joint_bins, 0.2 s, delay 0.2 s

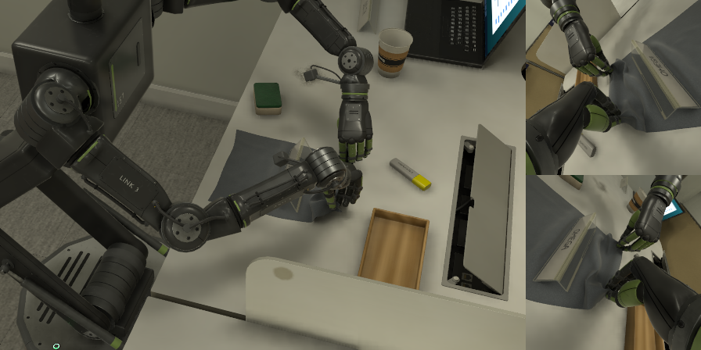R joints 56 9 -50 69 67 -71 -43, 550 41 788, 10 1 -100, 13 99 2, 0, tips 14 37 125, 22 50 125, 4 50 126, -12 47 122, -28 49 109. L joints 85 45 -102 79 122 -46 -63, 547 185 791, 9 -1 -100, -20 98 -3, 0, tips 14 -37 125, 20 -49 125, 3 -47 126, -13 -46 122, -28 -49 109. Torso joints 336. Base. Camera 665 -1166 2020, -16 70 -70, 96 27 5

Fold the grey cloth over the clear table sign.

122 140 125 165 117 128 148 0 128 129 128 128 128 128 128 128 128 128 128 128 128 128 128 139 147 121 165 103 142 152 0 128 128 128 128 128 128 128 128 128 128 128 128 128 128 128 129 128 128 128
